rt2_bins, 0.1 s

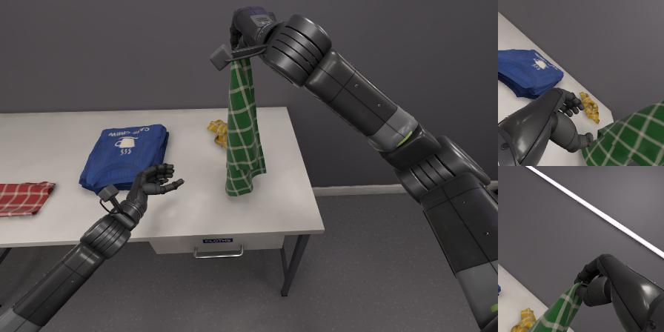R 606 -6 1311, 69 22 -69, 66 21 72, 0, tips 15 44 122, 21 55 125, 4 55 124, -13 51 122, -28 53 109. L 523 187 1010, 56 -80 -21, -82 -57 0, 48, tips 15 -15 124, 21 -78 125, 4 -78 125, -13 -79 122, -27 -81 109. Base. Head -3 45. Camera 75 -1 1484, 71 -4 -71, -5 -100 0

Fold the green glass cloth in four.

0 127 127 128 128 128 128 255 128 128 128 128 128 128 128 128 128 128 128 128 128 128 128 127 127 128 128 128 128 128 128 128 128 128 128 128 128 128 128 128 128 128 128 128 128 128 128 128 128 128
